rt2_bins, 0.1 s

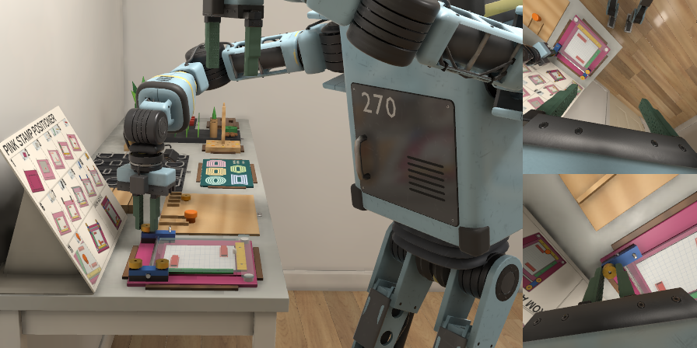R 443 -351 867, 0 0 -100, -66 76 0, 22. L 431 -43 1228, 0 0 -100, 0 100 0, 110. Base. Camera 979 879 1325, -54 -81 -25, -84 55 4

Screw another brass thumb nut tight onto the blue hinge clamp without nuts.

0 128 128 128 128 128 84 217 128 128 128 128 128 128 0 128 128 128
